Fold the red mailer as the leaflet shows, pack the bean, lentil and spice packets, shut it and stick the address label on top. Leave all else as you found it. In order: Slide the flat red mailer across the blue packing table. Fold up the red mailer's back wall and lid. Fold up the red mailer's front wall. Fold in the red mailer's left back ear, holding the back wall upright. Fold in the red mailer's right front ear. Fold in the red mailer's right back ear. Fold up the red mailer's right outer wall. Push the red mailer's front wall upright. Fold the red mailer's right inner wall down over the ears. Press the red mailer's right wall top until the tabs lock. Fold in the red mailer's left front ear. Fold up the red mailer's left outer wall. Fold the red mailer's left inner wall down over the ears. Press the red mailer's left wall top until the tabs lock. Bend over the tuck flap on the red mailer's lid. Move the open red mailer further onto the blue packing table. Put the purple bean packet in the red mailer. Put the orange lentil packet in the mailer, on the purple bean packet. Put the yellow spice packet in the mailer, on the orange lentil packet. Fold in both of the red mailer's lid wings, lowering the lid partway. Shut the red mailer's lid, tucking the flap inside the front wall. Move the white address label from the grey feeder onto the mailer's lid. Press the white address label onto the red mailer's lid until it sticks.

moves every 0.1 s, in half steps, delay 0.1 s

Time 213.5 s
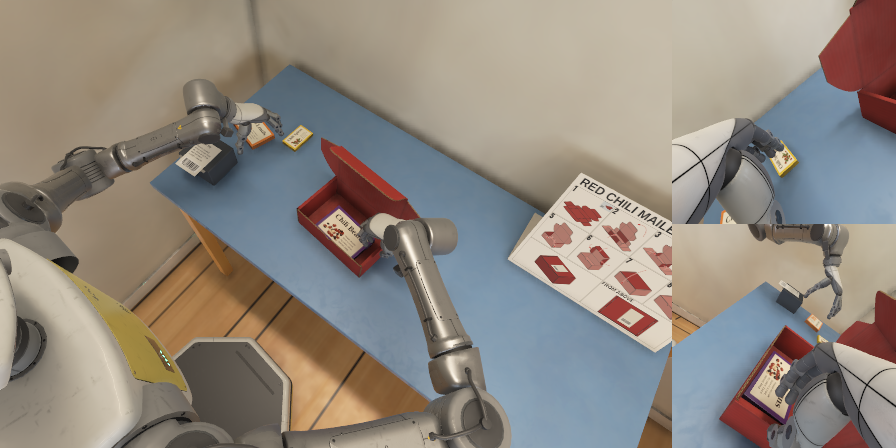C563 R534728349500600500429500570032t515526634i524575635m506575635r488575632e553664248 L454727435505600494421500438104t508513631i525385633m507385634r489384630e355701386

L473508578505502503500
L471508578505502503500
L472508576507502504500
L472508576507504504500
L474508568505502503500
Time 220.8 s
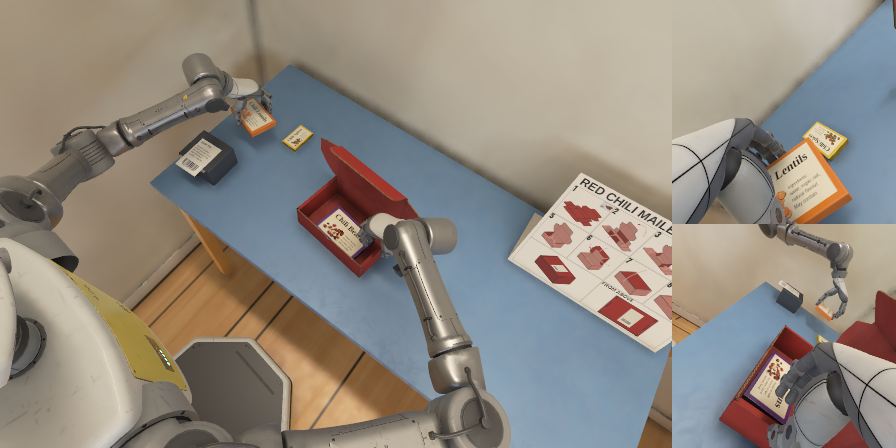C563 R534728350500600500429500570032t515526634i524575635m506575635r488575632e554664248 L452730454500600500420500440080t510499634i524403636m507403635r489403631e360698390

L566494410500496500500t499483501
L564494411500496500500t499483501
L564494411t499483501
L564494409500498500500t499483500
L564494409500496500500t499483500i500507500
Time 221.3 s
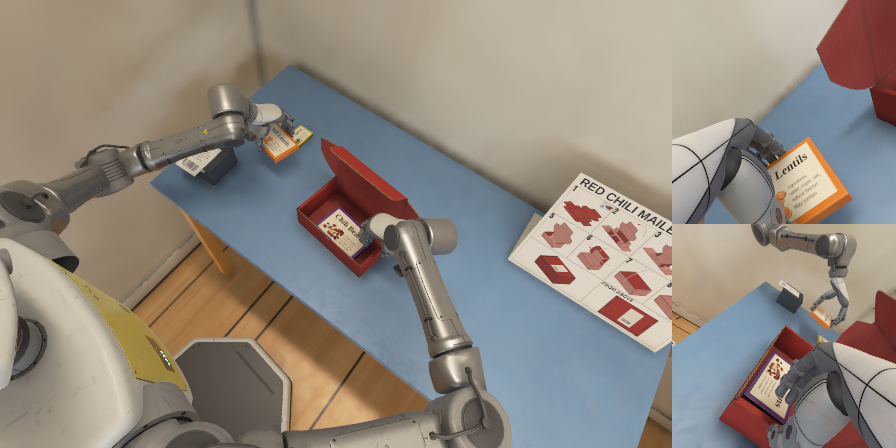C563 R534728350500600500429500570032t515526634i524575635m506575635r488575632e554663248 L469729430500600500422501437080t510499634i524403636m507403635r489403631e371706385

L566494410498496500500t499483500
L564494411498496500500t498483501
L563494413500496500500t498483501
L564496411500496502500t498483501
L564494409500496502500t498483501
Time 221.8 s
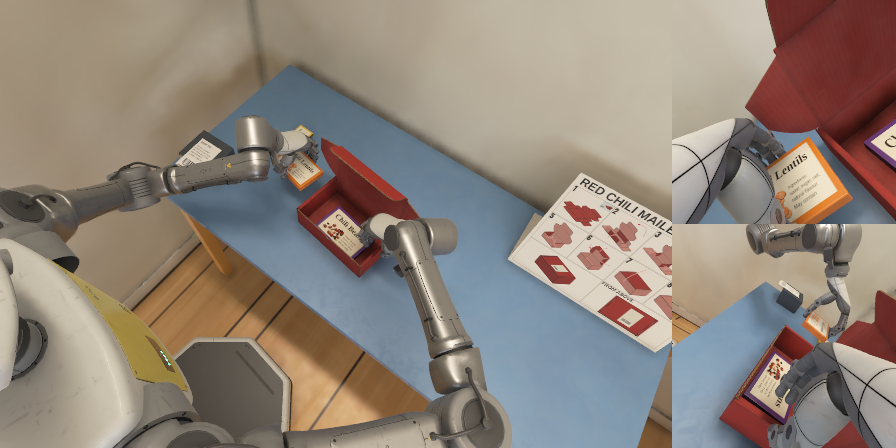C563 R534728349500600500429500570032t515526634i524575635m506575635r488575632e554663248 L487729407500600500425500434080t510499634i525403636m507403635r489403631e389712377

L564494409500496500500t498483500
L562494411t498483500
L561494413500498500500t498483500e571502466
L561494413500496500500t498483501e571498464
L561496413t498483501e571492466
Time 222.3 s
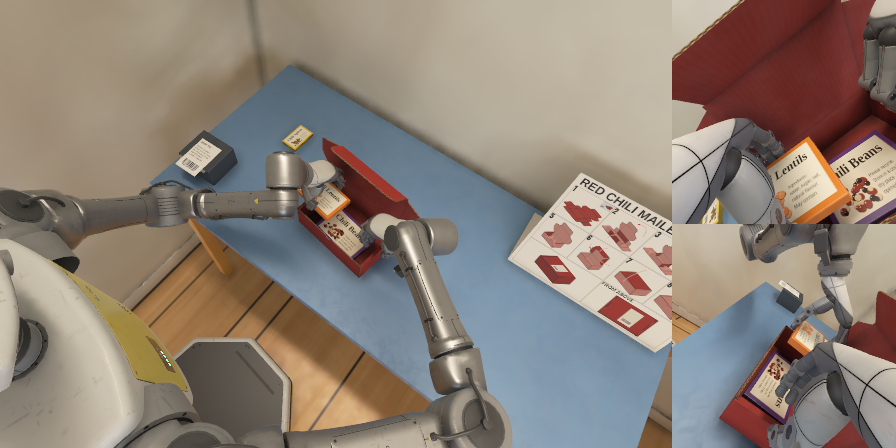C563 R534728349500600500429500570032t515526634i524575635m506575635r488575632e554663248 L505728383500600500428500431080t510499634i525403636m507403635r489403631e408714367

L558494420500498500500t498483501e562480484
L533494452t498483500e536480501
L507496485t498483500r501503500e511490504
L496498501498500498500t498483500e500498502
Lt498483500e500500502
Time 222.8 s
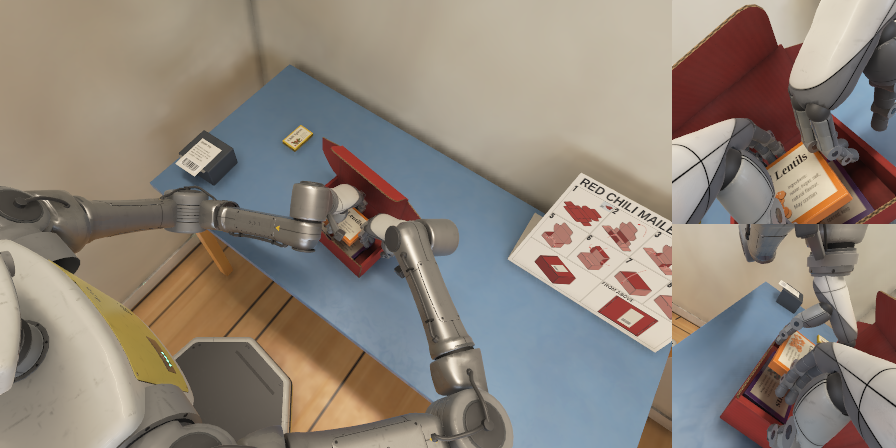C563 R534728349500600500429500570032t515526634i524575635m506575635r488575632e554663248 L516727370500600500429500430080t510499634i525403636m507403635r489403631e417711365

Lt498483501
Lt498483501
Lt498483501
L494498501t498483500
L492498500t498483500
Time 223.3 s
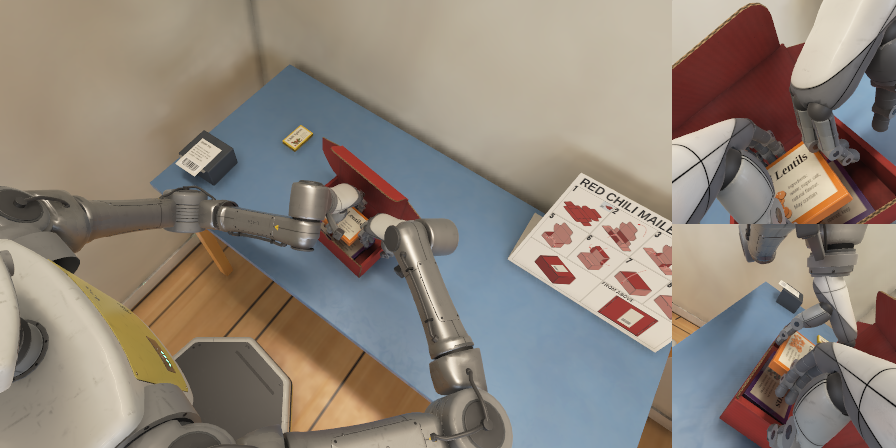C563 R534728349500600500429500570032t515526634i524575635m506575635r488575632e554664248 L515727370500600500429500430080t510499634i525403636m507403635r489403631e416712365

Lt498483500
Lt498483500
Lt498483500r500503500
Lt498483501
L503504507t498483501
L517516518t498483501
